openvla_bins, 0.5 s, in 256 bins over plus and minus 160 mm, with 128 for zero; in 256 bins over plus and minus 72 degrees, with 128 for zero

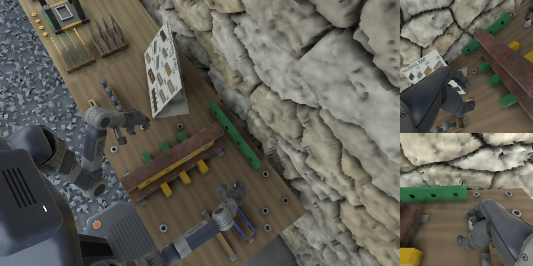R 143 233 1243, -24 -24 94, 95 -25 18, 27, tips 15 18 124, 15 76 125, 6 44 74, -10 40 66, -22 39 60. L -255 -13 1149, -6 40 91, -83 49 -27, 32, tips 15 -23 124, 23 -70 125, 7 -71 125, -10 -40 66, -21 -39 59. Base. Camera 1286, 7 -40 -91

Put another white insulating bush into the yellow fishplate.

159 143 130 130 129 133 70 128 128 128 128 128 128 128 128 128 128 128 128 128 128 128 128 128 128 128 128 128 86 128 128 128 128 128 128 128 128 128 128 128 128 128 128 128 128 128 128
